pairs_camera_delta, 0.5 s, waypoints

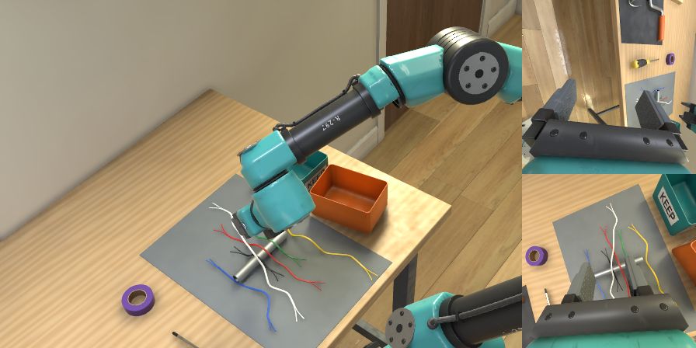R -17 84 1265, -30 19 93, 80 -48 36, 49. L 152 326 954, -56 55 62, -50 -82 28, 94. Camera 1879, -11 -71 -70

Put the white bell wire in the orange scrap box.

R: position x=-10 y=+32 z=+53 rotation rx=-2.8 ry=+8.2 rz=+4.0 grip=-15 | L: position x=+0 y=+0 z=+0
